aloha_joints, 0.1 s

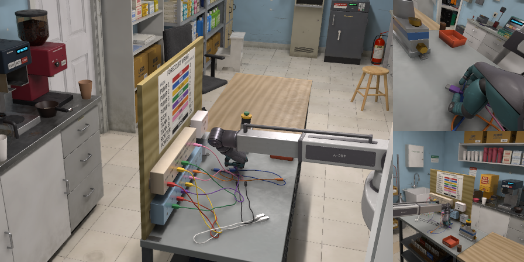R joints 8 85 238 -33 -107 151, 692 -214 17, 15 -29 -95, -92 -40 -2, 9, tips 17 28 104, 18 68 105, 6 36 86, -9 32 79, -18 32 70. Torso joints 628. Base. Camera 367 1699 1028, 24 -89 -40, -96 -27 2
[0.140, 1.482, 0.238, -0.582, -1.868, 2.641, 0.10, 0.017, 0.028, 0.104, 0.018, 0.068, 0.105, 0.006, 0.036, 0.086, -0.009, 0.032, 0.079, -0.018, 0.032, 0.070, 0.628, 0.000, 0.000, 0.000]

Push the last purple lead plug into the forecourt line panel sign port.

[0.148, 1.467, 0.235, -0.589, -1.843, 2.627, 0.04, 0.017, 0.030, 0.104, 0.018, 0.066, 0.105, 0.006, 0.036, 0.087, -0.009, 0.032, 0.078, -0.018, 0.032, 0.071, 0.628, 0.000, 0.000, 0.000]
